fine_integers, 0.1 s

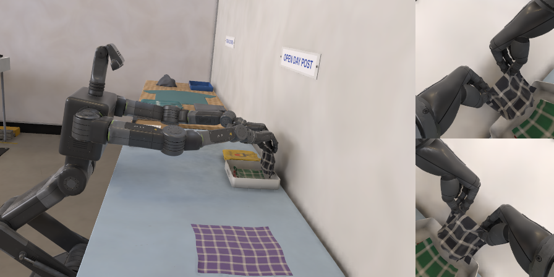R 836 -21 167, 59 20 -78, 72 32 62, 0, tips 16 37 125, 21 52 126, 4 50 125, -12 47 122, -28 48 109. L 836 65 168, 59 -20 -78, -72 32 -62, 0, tips 15 -37 124, 21 -51 126, 4 -51 125, -12 -47 121, -28 -49 109. Base. Camera 336 -1648 674, 12 95 -28, 99 -10 10
83566,-2112,16706,14639,21962,7250,0,1558,3722,12469,2061,5168,12598,389,5041,12524,-1231,4712,12158,-2796,4842,10876,83606,6515,16792,-14602,21986,-7274,0,1535,-3651,12440,2149,-5093,12574,384,-5052,12515,-1217,-4676,12147,-2788,-4906,10921,0,0,0

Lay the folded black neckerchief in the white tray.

83553,-2126,16490,14642,21962,7240,0,1637,5426,11860,1978,4030,12156,433,4683,12363,-1231,4706,12158,-2788,4839,10877,83572,6546,16580,-14600,21987,-7269,49,1645,-5252,11859,1981,-3826,12034,442,-4735,12370,-1217,-4670,12148,-2768,-4964,10918,-1,-4,2
